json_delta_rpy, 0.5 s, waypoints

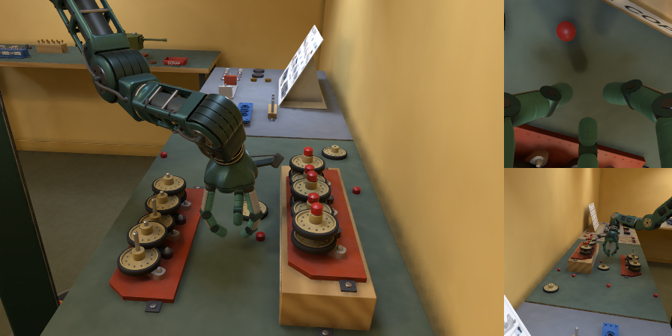R 266 -447 59, 3 -8 -100, -66 -75 4, 32, tips 0 -24 152, 21 12 152, -21 12 153. Base. Camera -33 -985 500, 47 76 -46, 86 -52 2

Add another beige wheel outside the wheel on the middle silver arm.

{"arm": {"position": {"x": 4.7, "y": -6.1, "z": -7.6}, "rotation": {"roll": -1.8, "pitch": 2.7, "yaw": 30.3}, "index": {"index_x": -0.6, "index_y": 0.2, "index_z": 0.0}, "middle": {"middle_x": 0.1, "middle_y": 0.4, "middle_z": 0.0}}}
